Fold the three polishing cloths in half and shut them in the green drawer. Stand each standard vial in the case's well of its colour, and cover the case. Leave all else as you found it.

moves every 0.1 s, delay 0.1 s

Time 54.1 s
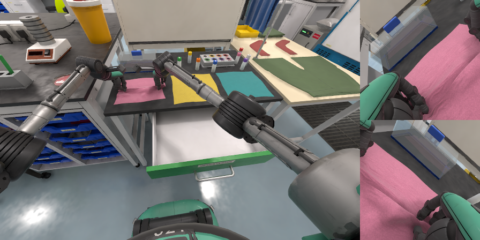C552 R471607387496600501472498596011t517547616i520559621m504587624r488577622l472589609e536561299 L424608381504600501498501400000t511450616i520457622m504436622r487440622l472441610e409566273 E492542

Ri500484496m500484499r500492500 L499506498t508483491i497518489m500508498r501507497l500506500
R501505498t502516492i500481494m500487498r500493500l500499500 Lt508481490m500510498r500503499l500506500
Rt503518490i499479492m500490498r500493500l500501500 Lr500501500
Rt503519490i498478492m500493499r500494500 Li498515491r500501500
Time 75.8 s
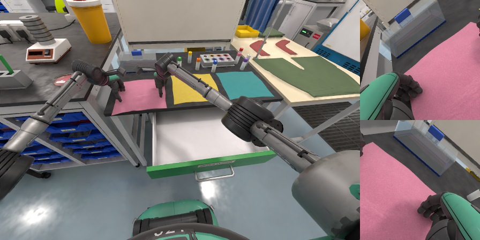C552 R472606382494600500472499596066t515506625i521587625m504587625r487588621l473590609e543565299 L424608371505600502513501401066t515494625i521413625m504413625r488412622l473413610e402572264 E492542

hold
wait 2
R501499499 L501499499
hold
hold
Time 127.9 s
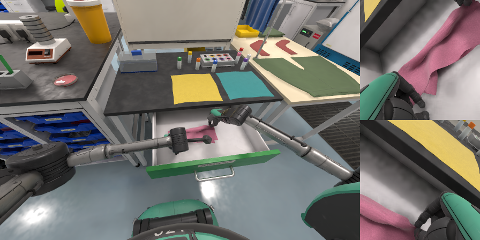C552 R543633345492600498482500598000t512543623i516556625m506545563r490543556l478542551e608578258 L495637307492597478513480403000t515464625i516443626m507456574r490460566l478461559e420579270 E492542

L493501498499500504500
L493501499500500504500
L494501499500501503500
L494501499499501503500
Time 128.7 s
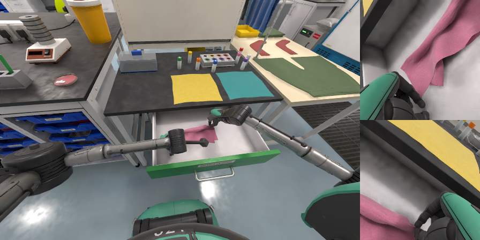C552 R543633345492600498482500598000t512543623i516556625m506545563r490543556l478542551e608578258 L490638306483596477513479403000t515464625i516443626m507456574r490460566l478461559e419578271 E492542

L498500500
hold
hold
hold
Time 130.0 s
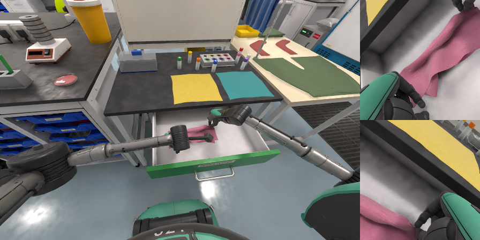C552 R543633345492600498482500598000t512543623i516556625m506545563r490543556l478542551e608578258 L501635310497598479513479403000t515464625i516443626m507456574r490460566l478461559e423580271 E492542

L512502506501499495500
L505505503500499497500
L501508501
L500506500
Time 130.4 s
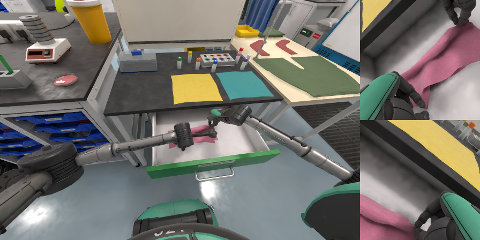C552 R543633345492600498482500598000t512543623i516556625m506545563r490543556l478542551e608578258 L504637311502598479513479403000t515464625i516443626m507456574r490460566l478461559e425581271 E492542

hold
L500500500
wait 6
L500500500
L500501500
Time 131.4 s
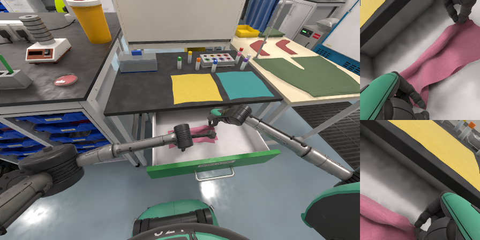C552 R543633345492600498482500598000t512543623i516556625m506545563r490543556l478542551e608578258 L504638311502598479513479403000t515464625i516443626m507456574r490460566l478461559e425581270 E492542

L500502500500500499500
L500502500
L500502500
L500503500
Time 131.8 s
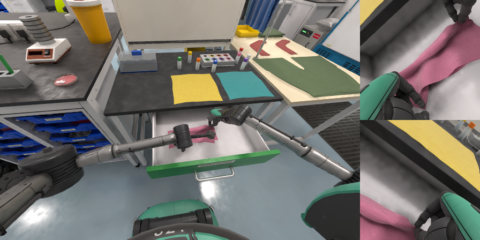C552 R543633345492600498482500598000t512543623i516556625m506545563r490543556l478542551e608578258 L504639312503598479513479403000t515464625i516443626m507456574r490460566l478461559e425582270 E492542

Le499498502
L500499500
hold
Li500499500
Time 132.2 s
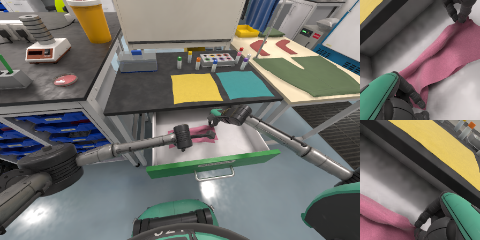C552 R543633345492600498482500598000t512543623i516556625m506545563r490543556l478542551e608578258 L504639311503598479513479403000t515464625i516443625m507456574r490460566l478461559e424581271 E492542

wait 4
L500501499
hold
L499501499
hold
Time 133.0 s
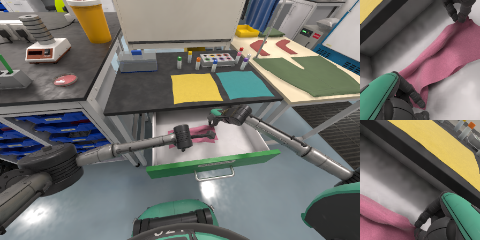C552 R543633345492600498482500598000t512543623i516556625m506545563r490543556l478542551e608578258 L504639311503598479513479403000t515464625i516443625m507456574r490460566l478461559e424581271 E492542

L500501500
L500501500
L498501498500500501500
L496501497
L494501496500501502500i499498501
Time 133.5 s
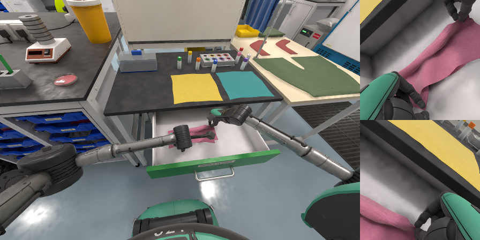C552 R543633345492600498482500598000t512543623i516556625m506545563r490543556l478542551e608578258 L503639311502598479513479403000t515464625i516444625m507456574r490460566l478461559e424581270 E492542

L493500496500501503500
L492500496500501503500
L492501496500500503500
L491501496499500504500
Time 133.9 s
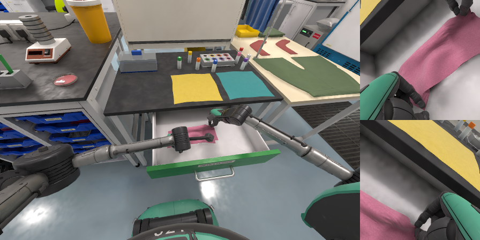C552 R543633345492600498482500598000t512543623i516556625m506545563r490543556l478542551e608578258 L500639309498598480513480403000t515464625i516443625m507456574r490460566l478461559e422581270 E492542

L491500496499501504500
L492500497500501503500i499497501
L492500498500501503500
L493500499499501504500
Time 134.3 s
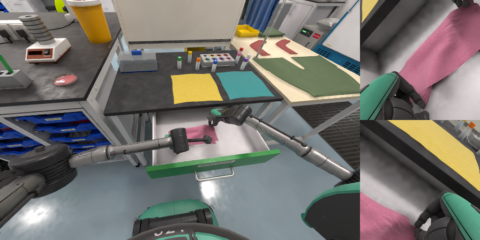C552 R543633345492600498482500598000t512543623i516556625m506545563r490543556l478542551e608578258 L496638308493597479513480403000t515464625i516442626m507456574r490460566l478461559e421580270 E492542

L493500499499501504500
L493500499499500503500
L493500498500500503500
L493500499500501503500i500499500
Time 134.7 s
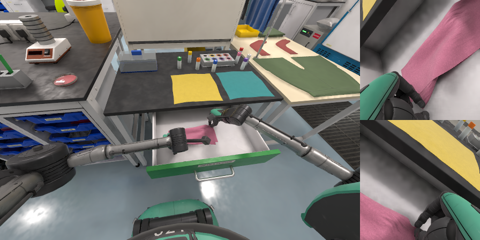C552 R543633345492600498482500598000t512543623i516556625m506545563r490543556l478542551e608578258 L494638308489597478513480403000t515464625i516441626m507456574r490460566l478461559e420579270 E492542

L494500499500501503500
L494500500499501504500i500500499
L494500500
L495500500500500502500
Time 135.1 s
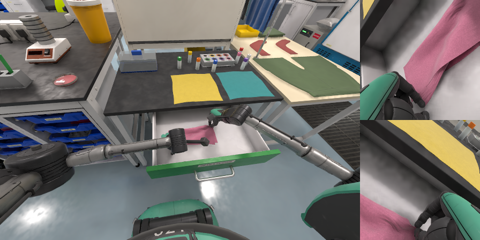C552 R543633345492600498482500598000t512543623i516556625m506545563r490543556l478542551e608578258 L491638307484596478512480403000t515464625i516442625m507456574r490460566l478461559e420579270 E492542

L497500500500500502500i500501500
hold
L500499500
hold
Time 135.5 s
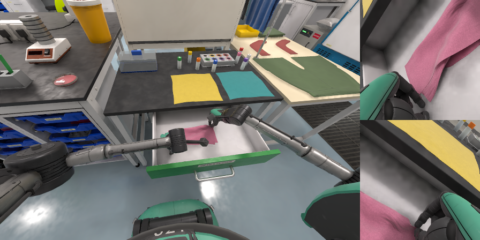C552 R543633345492600498482500598000t512543623i516556625m506545563r490543556l478542551e608578258 L490638307482596478513480403000t515464625i516443625m507456574r490460566l478461559e420579270 E492542

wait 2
Rt504505498i501492497m500500502r500499502l500499501
Rt504494501i500501499m500499504r500498506l501498505
Rt503486502i499508500m500499509r500497507l500499505
Rt503485502i499510501m500499506r500499507l501498507
Rt501490501i499508501
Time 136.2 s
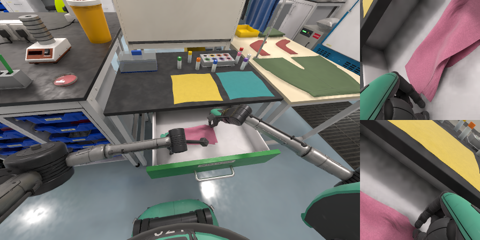C552 R543633345492600498482500598002t515535624i516560625m507543569r490540562l478540555e608578258 L490638307482596478513480403000t515464625i516443625m507456574r490460566l478461559e420579270 E492542

Rt500496500m500500502r500501503
Rm500500502r500500502
Rm500500502
Rm500500502
hold
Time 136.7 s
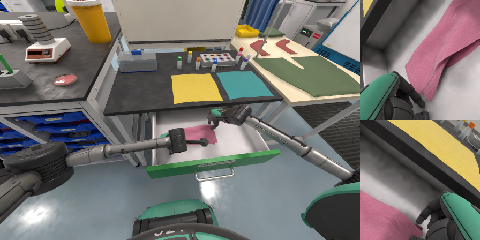C552 R543633345492600498482500598012t515528624i515566625m507543574r490540566l479539559e608578258 L490638307482596478513480403000t515464625i516443625m507456574r490460566l478461559e420579270 E492542

hold
R500494499 L501492500t500506500i499494500
R500488498 L503483500t500508500i499492500
R500480498 L504474501
R500477498 L503468502
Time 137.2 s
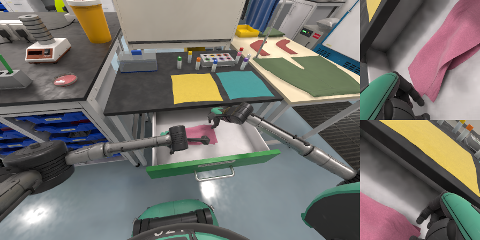C552 R543627344492600499482500598012t515528624i515566625m507543574r490540566l479539559e610576258 L491631308482596478513480403010t515471625i515436625m507456574r490460566l478461559e420577272 E492542

R501474499 L499464505501499497500e493488505
R501474499t500497500i500503500 L495464507502499493500t500502500i500498500e486487502
R503473499t500491500i500509500 L489465511502498491500t500507500i500493500e479488498
R506473499t500486500i500514500 L486465514503498490500t500512500i500487500e477489495
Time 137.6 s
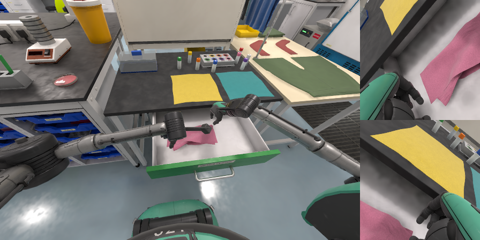C552 R543618344492600499482500598016t515525624i515569625m507543574r490540566l479539559e612572259 L490618311490597480513481403013t515473625i515433625m507456574r490460566l478461559e415573273 E492542

R510473500t500485500i500514500 L484468517503498490500t500516500i500484500
R513475500 L482472518503499491500i500488500
R514477500 L481476518504500494500
R514478501i500502500 L480478518505501497500t500503500
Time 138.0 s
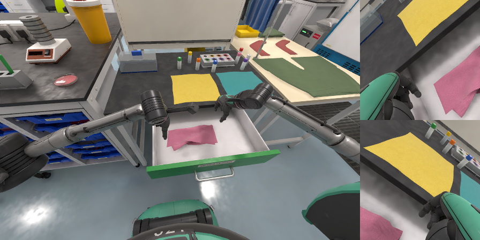C552 R549607344492600499482500598037t515510624i515583625m507543574r490540566l479539559e616566258 L482605319503599486512485402037t515489625i515417625m506456574r490460566l478461559e406569269 E492542

R514479503 L479480519505501498500
R515481506 L477481520506501498500
R516483510 L474483521506501498500
R517483514 L472484522505501498500
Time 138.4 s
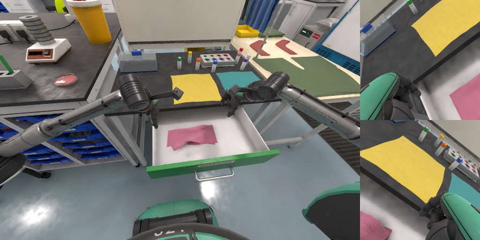C552 R555599347492600499482500598038t515510624i515583625m507543574r490540566l479539559e618560258 L472597328506600493510493401038t515490625i515417625m506456574r490460566l478461559e399565266 E492542

R518485516 L470487523505501498500
R518487517 L471490522505501498500e482490488
R515490515 L475493518505501498500
R511493511 L481495514504501499500
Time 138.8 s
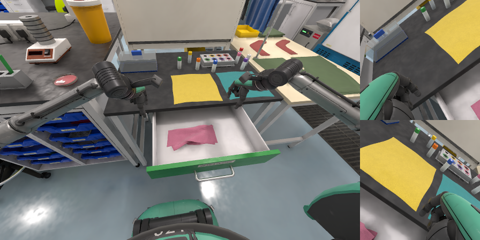C552 R562594353492600498482500598038t515510624i515583625m507543574r490540566l479539559e618559260 L462593336508600499509499400038t515490625i515417625m506456574r490460566l478461559e392561261 E492542

R507496506 L489498508
hold
hold
hold
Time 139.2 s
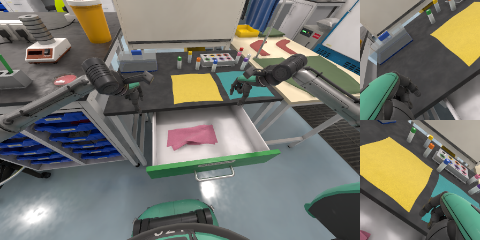C552 R563593354492600499482500598038t515510624i515583625m507543574r490540566l479539559e617559260 L459593338509600501508500400038t515490625i515417625m506456574r490460566l478461559e391560260 E492542

hold
hold
R499500500
L501500499
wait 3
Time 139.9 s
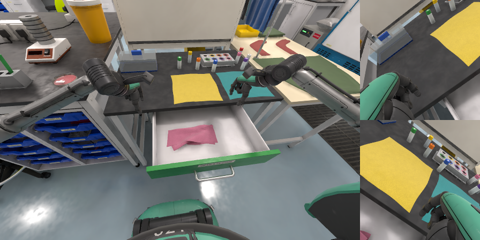C552 R563593354492600498482500598038t515510624i515583625m507543574r490540566l479539559e617560260 L460593338509600501508500400038t515490625i515417625m506456574r490460566l478461559e391560260 E492542

L507500496499500500500t500494500i500506500
L516500492498499501500t500489500i500511500
L525502488497499502500t500488500i500512500
L530504485496499502500t500489500i500512500
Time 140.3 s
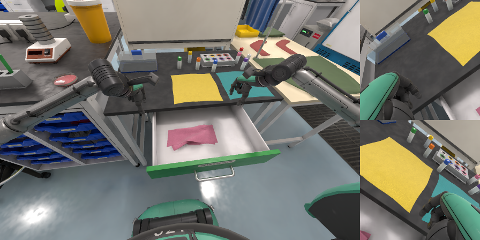C552 R563593354492600499482500598038t515510624i515583625m507543574r490540566l479539559e617560260 L467594334507600498509497400022t515479625i515428625m507457574r490460566l478461559e394562263 E492542

L532507483495499502500t500490500i500512500
L531509483496498502500t500490500i501512500
L529511483496498502500t500489500i500506500
L527512483495499502500t500495500i500506500e520505512
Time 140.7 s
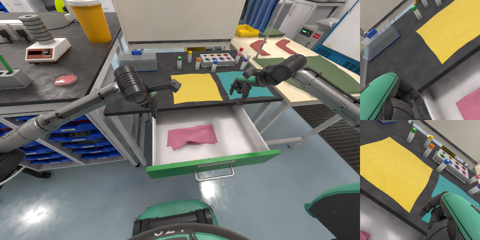C552 R563593354492600499482500598038t515510624i515583625m507543574r490540566l479539559e617560260 L479598327504600492511491401004t515467625i516440626m507457574r490460566l478461559e403565269 E492542

L524513484495499502500t500495500i500503500e519504510
L522514485496499502500t500496499i501506499e518506508
L520518484496499502500t500497500i500501500e517509506
L518520483496500502500t500499500
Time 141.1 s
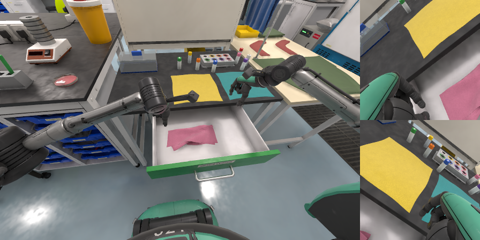C552 R563593355492600498482500598038t515510624i515583625m507543574r490540566l479539559e617560261 L487604321502599486513486402000t515464624i516444625m507457574r490460566l478461559e411568273 E492542

L516523483497500503500
L515527483497501503500
L514531483497501503500
L512532486497501502500
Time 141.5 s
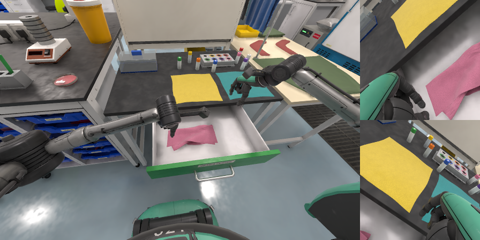C552 R563593354492600499482500598038t515510624i515583625m507543574r490540566l479539559e617560261 L494615314497598482513482402000t515464625i516443626m507457574r490460566l478461559e416573273 E492542

L509533490497500502500
L506533493497500502500e508508498
L503533496
L500531499500500501500
